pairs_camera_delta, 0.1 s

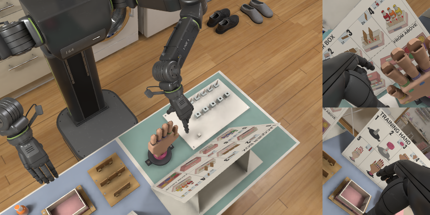R -344 169 864, -4 53 85, 62 68 -39, 81, tips 13 -10 103, 18 89 104, 3 90 105, -11 90 102, -24 88 86. L 59 50 1018, -7 53 85, -66 -66 36, 60, tips 13 10 103, 13 -88 104, 5 -36 66, -8 -34 56, -18 -32 50. Base. Camera 1880, 4 -53 -85

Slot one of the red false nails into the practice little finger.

L: position x=+0 y=+0 z=+0 grip=+1 thumb thumb_x=+0 thumb_y=+1 thumb_z=+0 index index_x=+0 index_y=+0 index_z=+0 middle middle_x=+0 middle_y=+0 middle_z=-3 ring ring_x=+0 ring_y=+0 ring_z=-1 little little_x=+0 little_y=+0 little_z=+0 | base forward=+0 left=+0 turn_left=+0.0
